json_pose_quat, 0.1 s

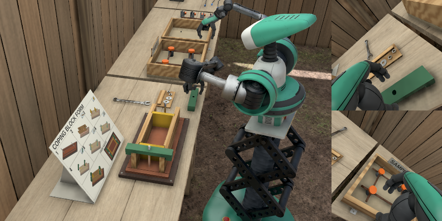R 500 -369 275, -1 -1 -100, 96 27 -1, 51, tips 14 14 125, 24 79 126, 6 80 126, -10 40 66, -22 39 60. L 432 -78 66, 1 2 -100, -95 -31 -1, 58, tips 15 -10 124, 24 -83 125, 6 -83 125, -10 -40 66, -21 -39 60. Base. Camera -245 1580 1148, 38 -74 -56, -88 -47 3
{"right": {"position": [0.500, -0.369, 0.275], "rotation": [0.001, -0.606, -0.796, 0.004], "gripper": 0.051, "thumb": [0.014, 0.014, 0.125], "index": [0.024, 0.079, 0.126], "middle": [0.006, 0.080, 0.126], "ring": [-0.010, 0.040, 0.066], "little": [-0.022, 0.039, 0.060]}, "left": {"position": [0.432, -0.078, 0.066], "rotation": [0.009, -0.809, 0.588, 0.000], "gripper": 0.058, "thumb": [0.015, -0.010, 0.124], "index": [0.024, -0.083, 0.125], "middle": [0.006, -0.083, 0.125], "ring": [-0.010, -0.040, 0.066], "little": [-0.021, -0.039, 0.060]}, "base": [0.000, 0.000, 0.000]}

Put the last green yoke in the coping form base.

{"right": {"thumb": [0.015, 0.013, 0.125], "index": [0.024, 0.080, 0.126], "ring": [-0.010, 0.041, 0.066], "little": [-0.021, 0.039, 0.060]}, "left": {"position": [0.433, -0.078, 0.047], "rotation": [0.009, -0.809, 0.587, -0.001]}}
